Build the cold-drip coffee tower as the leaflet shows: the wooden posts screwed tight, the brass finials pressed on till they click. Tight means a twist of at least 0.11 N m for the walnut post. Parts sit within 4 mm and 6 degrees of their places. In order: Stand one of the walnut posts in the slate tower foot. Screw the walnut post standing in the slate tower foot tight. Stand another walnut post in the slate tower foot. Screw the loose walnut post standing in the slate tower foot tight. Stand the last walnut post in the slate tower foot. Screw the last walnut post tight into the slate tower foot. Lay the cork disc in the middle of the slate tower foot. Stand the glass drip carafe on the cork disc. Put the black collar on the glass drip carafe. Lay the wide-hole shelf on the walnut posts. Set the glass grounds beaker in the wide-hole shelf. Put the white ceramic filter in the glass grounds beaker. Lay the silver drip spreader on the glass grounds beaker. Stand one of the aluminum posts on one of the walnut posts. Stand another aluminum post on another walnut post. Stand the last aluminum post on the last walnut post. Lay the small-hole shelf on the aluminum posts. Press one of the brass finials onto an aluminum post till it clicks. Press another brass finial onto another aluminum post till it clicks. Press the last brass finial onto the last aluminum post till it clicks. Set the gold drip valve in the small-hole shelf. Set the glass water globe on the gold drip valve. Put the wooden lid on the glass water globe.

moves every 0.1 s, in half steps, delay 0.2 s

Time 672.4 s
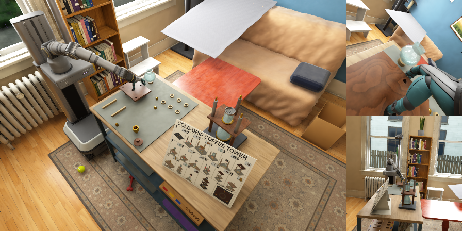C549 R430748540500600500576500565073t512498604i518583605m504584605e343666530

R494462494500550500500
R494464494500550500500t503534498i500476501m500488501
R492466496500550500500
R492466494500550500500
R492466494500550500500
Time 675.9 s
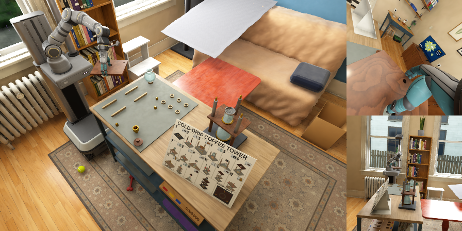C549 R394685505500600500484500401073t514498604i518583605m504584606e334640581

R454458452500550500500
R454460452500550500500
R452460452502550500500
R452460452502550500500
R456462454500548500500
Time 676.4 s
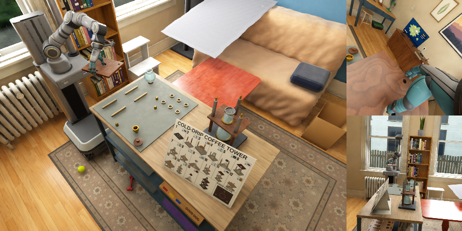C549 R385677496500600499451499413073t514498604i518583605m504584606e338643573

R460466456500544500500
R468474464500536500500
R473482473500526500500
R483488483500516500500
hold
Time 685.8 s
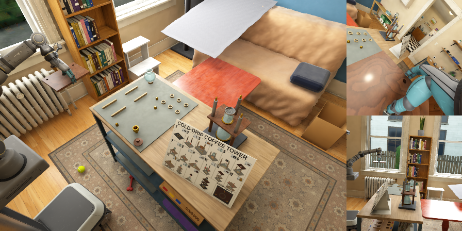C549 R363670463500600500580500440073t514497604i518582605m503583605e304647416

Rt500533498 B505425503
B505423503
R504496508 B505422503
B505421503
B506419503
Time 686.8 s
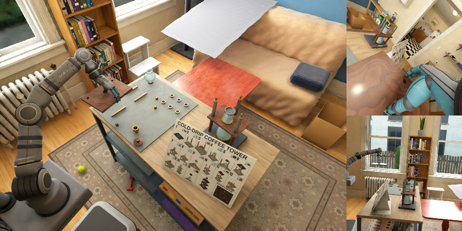C549 R429670427500600500581500442073t513497604i518582605m503583605e372648378

B506420503
B506421503
B505422503
B505423503
B505425503
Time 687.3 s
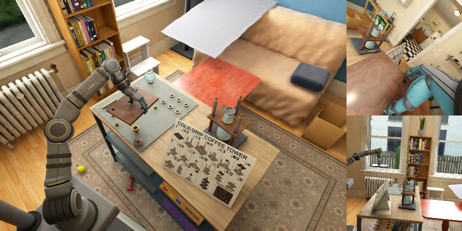C549 R463670409500600500582500443073t513497604i518582605m503583605e407648360

B505428503
B505430503
B505433502
B504436502
B504439502
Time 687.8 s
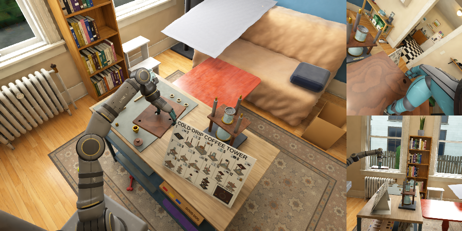C549 R494670393500600500583500444073t513497604i518582605m503583605e438648343

B504442503
B504446502
B503450502
B503454502
B503458502
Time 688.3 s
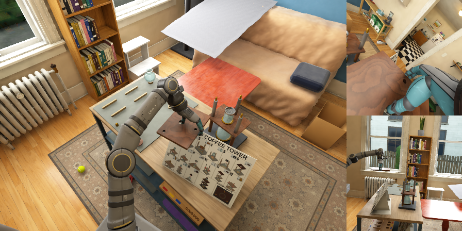C549 R520670380500600500583500444073t513497604i518582605m503583605e463648330

B502462501
B502467501
B502471501
B502476501
B501481501
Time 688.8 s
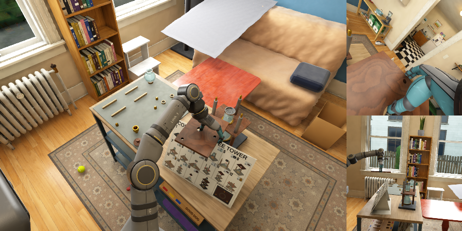C549 R537669371500600500583500445073t513497604i518582605m503583605e479648322

B501486501
B502490501
hold
B501496504
B499493510
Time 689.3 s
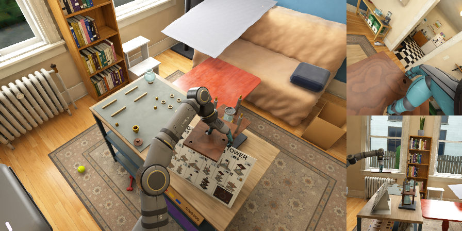C549 R543669368500600500583500445073t513497604i518582605m503583605e485647318

B498486518
R508500500 B497479527
B496473535
R506500496 B495467543
B493461550
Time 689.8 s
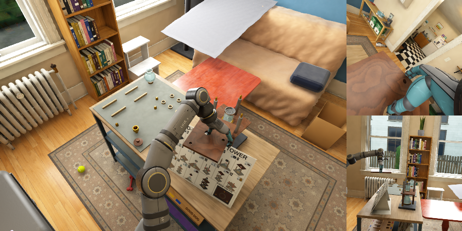C549 R541670368500600500586500450073t513497604i518582605m503583605e486646313

B492456557
R504502498 B491451563
B491446569
B491442574
B491439579
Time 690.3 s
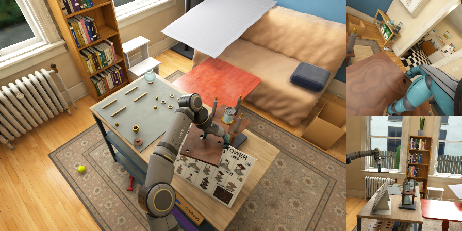C549 R536669363500600500594500467073t513497604i518582605m503583605e491645297

B491436583
B491433587
B492431589
B492429590
B492429590
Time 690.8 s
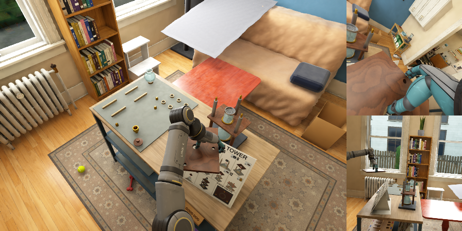C549 R529670355500600500600500495073t513497604i518582605m503583605e505645279

B491430590
B492431589
B493431587
B492434584
B491438581
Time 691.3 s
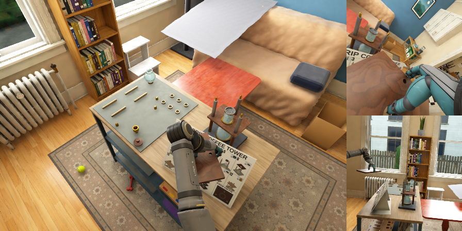C549 R526670347500600500597500526073t513497604i518582605m503583605e525645263

B491441576
B492445571
R502502502t502533498i498474500 B492450565
B493455559
B494460552
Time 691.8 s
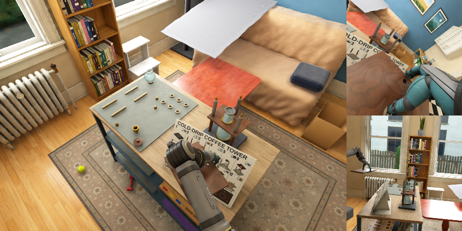C549 R524669336500600500586500551073t513497604i518582605m503583605e545645256

B495465545
B495472537
B496478529
B497485520
B498491511
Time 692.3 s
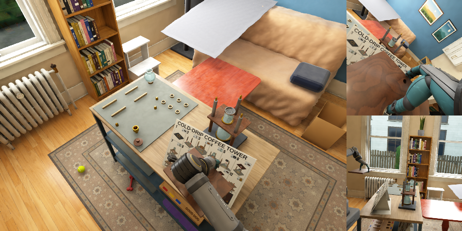C549 R525670330500600500577500564073t513497604i517582605m503583605e557645255

B500495504
B503491501
B506481500
B509469500
B512458501
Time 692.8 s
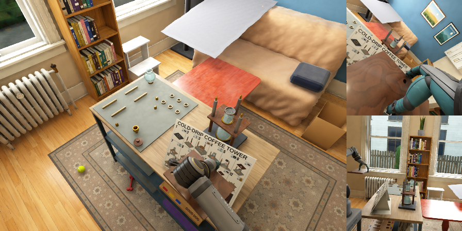C549 R525670330500600500575500566073t513497604i517582605m503583605e560645258

B516450501
Rt500532498i500474500 B518442502
B520437502
B521432502
B521431501
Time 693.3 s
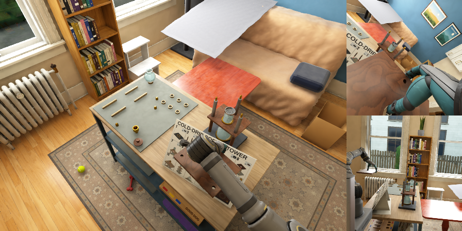C549 R536670352500600500575500567073t513497604i517582605m503583605e573645281

B521431502
R502500500 B520433502
B519437502
B517444501
B515452501
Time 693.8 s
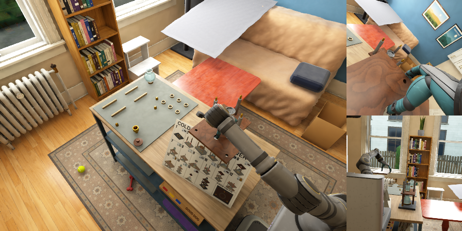C549 R552670383500600500574500567073t513497604i517582605m503583605e589645312

B512461501
B509472501
B505483500
hold
hold
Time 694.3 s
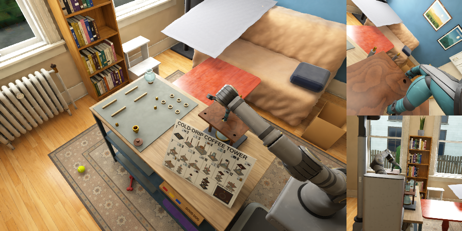C549 R562670403500600500574500567073t513497604i517582605m503583605e597645329

hold
hold
hold
hold
hold
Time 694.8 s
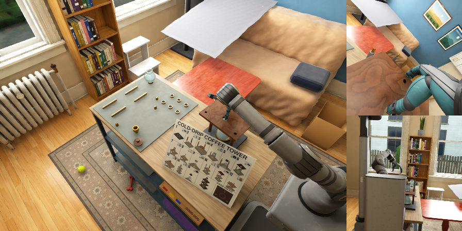C549 R562669403500600500574500567073t513497604i517582605m503583605e598645329

R492510500
R484522499500498500500
R472534499500496500500
R466540498
R468536498498496502500
R476528501
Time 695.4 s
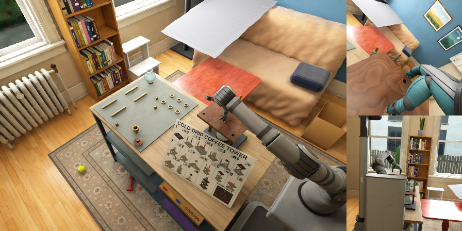C549 R559673402500600500573499568073t513497604i517582605m503583605e596647329

R488518501
hold
hold
hold
hold
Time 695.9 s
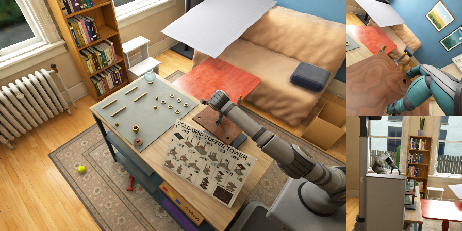C549 R555677402500600500572500569073t513497604i517582605m503583605e595649331

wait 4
R515496517
R530492536
R551488567
R568486590
R577490608500502500500
R582494618
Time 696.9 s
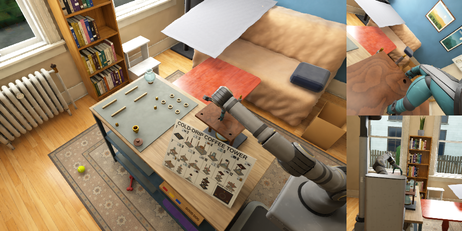C549 R561676410500600499572501569073t513497604i517582605m503583605e596648334

R582498622
R582502622
R574512618
R563522605500502500500
R542534576
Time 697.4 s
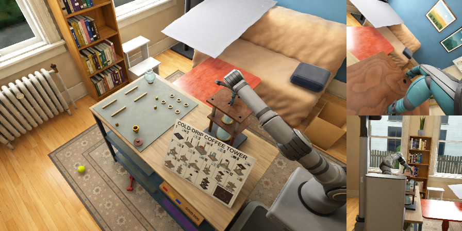C549 R577675434500600499573500568073t513497604i517582605m503583605e599648349

R526538545
R511530519
hold
hold
hold
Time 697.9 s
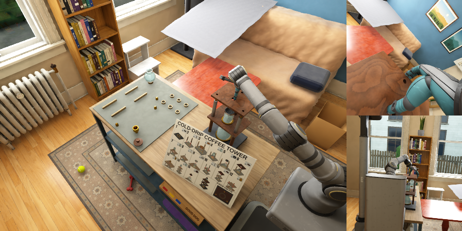C549 R582681444500600499574500568073t513497604i517582605m503583605e601652357

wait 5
R502504500
R502508500
R502512500500500502500
R502514500
R502516500
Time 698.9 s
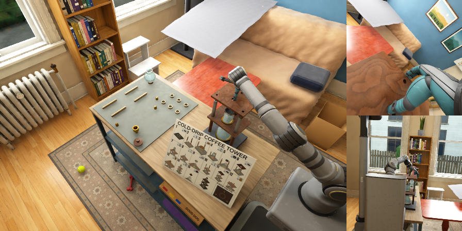C549 R582682444500600500574500568073t513497604i517582605m503583605e601652356

R502516500
R502516500
R502516500e492508496
R502516500e492508496
R502516500e494506496
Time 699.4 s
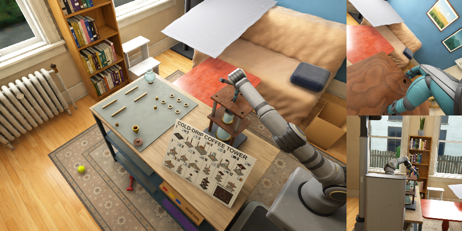C549 R582685444500600500574500568073t513497604i517582605m503583605e600652355

R502516500
R502516500
R502516500
R502514500
R502512500
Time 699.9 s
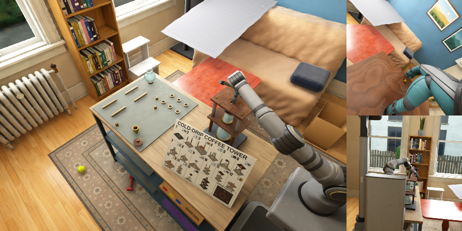C549 R582688444500600500574500568073t513497604i517582605m503583605e598653354

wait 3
R502506500t499516501i500487502m500494501
Rt501500500i500499500m500499500
Rt500499500i500501500m500501500
R500504500t500499500i500501500m500502500
R500504500t500499500i500502500m500502500
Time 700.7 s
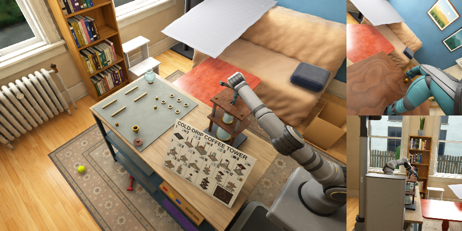C549 R582689444500600500574500568076t513495604i517584605m503584605e598653354

Ri500502500m500503500
Rt500495499i500504499m500504500
hold
Ri500502500
Rt500499500
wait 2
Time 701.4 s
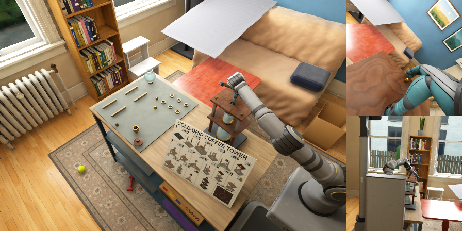C549 R582689444500600499574501568081t513490603i518590604m503589605e598653354

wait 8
R502494500
R502482500
R500462500
R500444498500498500500
R491434484500490500500
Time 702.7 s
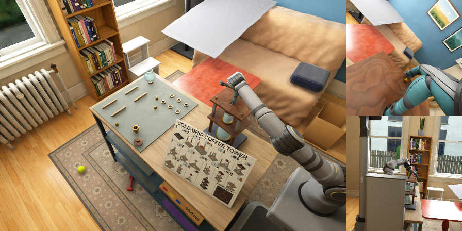C549 R582687444500600500574501568081t513490603i518589604m503589605e599653354

R478430461500476500500
R457436438500464500500
R436450421500456500500
R420468418500454500500
R414484425500456500500
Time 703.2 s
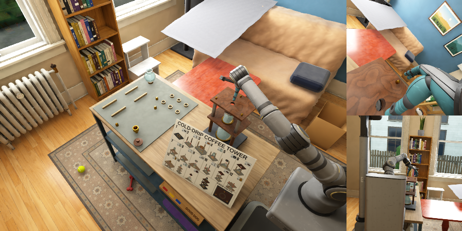C549 R578674437499600500564501577081t513490603i518589604m503589605e600646347

R421494440500462500500
R438500457500472500500
R459502472500482500500
R479504487
hold
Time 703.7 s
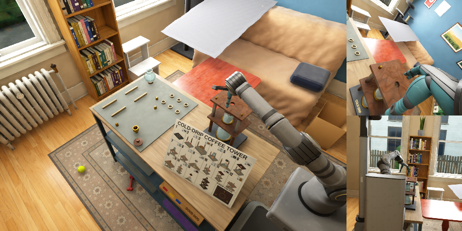C549 R563671424500600500542500591081t513490603i518589604m503589605e600643338

hold
hold
hold
B500503500
B498511500
B497523500
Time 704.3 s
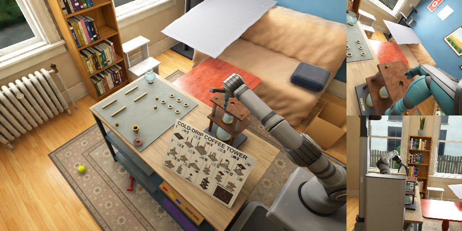C549 R561671423500600500540500592081t513490603i518589604m503589605e600643338

B495536500
B493547500
B491556501
B491563501
B490568501
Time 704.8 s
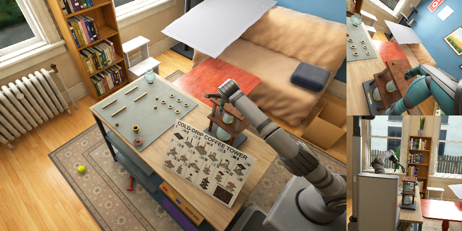C549 R552671411500600500540500592081t513490603i518589604m503589605e589643322

B490570500
B490569500
B491566500
B491560501
B492552501
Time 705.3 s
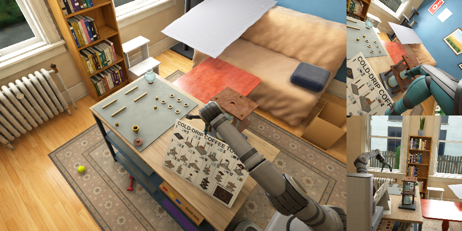C549 R531671382500600500539500592081t513490603i518589604m503589605e569643294

B494542500
B496531500
B497518500
B499507499
B500504494
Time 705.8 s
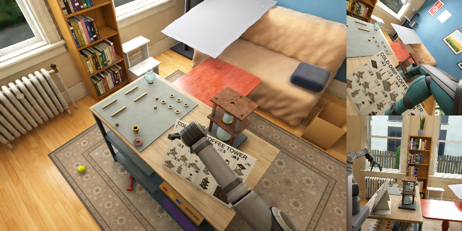C549 R518671364500600500539500592081t513490603i518589604m503589605e557643278

B500507486
B499513478
B498519470
B498524462
B499529455
